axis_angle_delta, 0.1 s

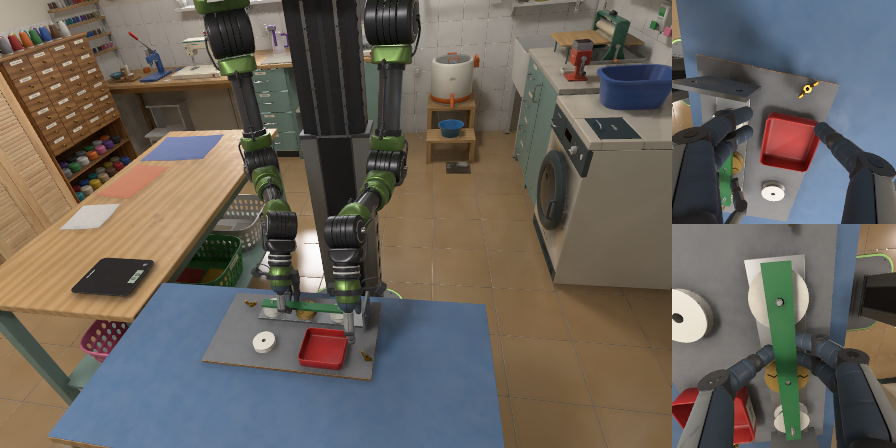R 490 -45 908, -5 0 -100, -100 1 5, 18, tips 0 -17 144, 12 18 146, -12 18 146. L 584 148 964, -4 0 -100, 99 9 -4, 68, tips 0 43 145, 12 -42 147, -12 -42 147. Base. Camera 1195 307 1710, -78 -21 -58, -18 98 -11

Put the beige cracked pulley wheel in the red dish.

right position: 0.0 0.0 1.3; gripper: 0.3; thumb: 0.0 2.8 -1.4; index: 0.0 -2.4 -1.0; middle: 0.0 -2.2 -1.0
left position: 0.0 0.0 0.0; gripper: 6.8; thumb: 0.0 0.1 0.0; index: 0.0 0.0 0.0; middle: 0.0 0.0 0.0
base: 0.0 0.0 0.0
